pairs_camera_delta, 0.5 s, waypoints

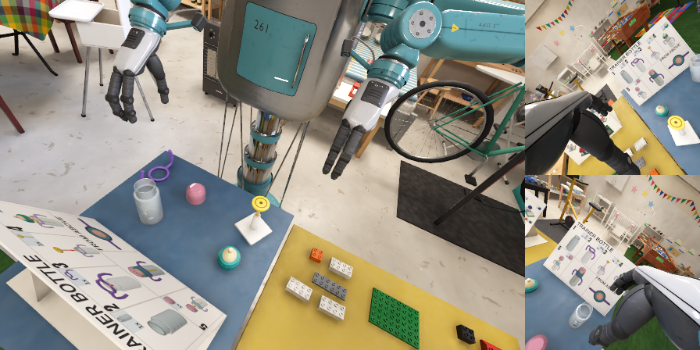R -235 -140 501, -7 75 66, -43 58 -69, 79, tips 15 0 124, 21 93 125, 4 95 125. L 144 -44 469, -19 68 71, 43 -59 68, 96, tips 15 12 123, 21 -106 124, 4 -106 125. Base. Camera 613, 19 -68 -71

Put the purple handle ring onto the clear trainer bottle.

R: position x=-55 y=+54 z=+35 rotation rx=-18.3 ry=+18.4 rz=-21.2 grip=-31 thumb thumb_x=+0 thumb_y=+16 thumb_z=+0 index index_x=+0 index_y=-17 index_z=+0 middle middle_x=+0 middle_y=-16 middle_z=+0 | L: position x=-1 y=+0 z=+0 | base forward=-1 left=+0 turn_left=+0.0
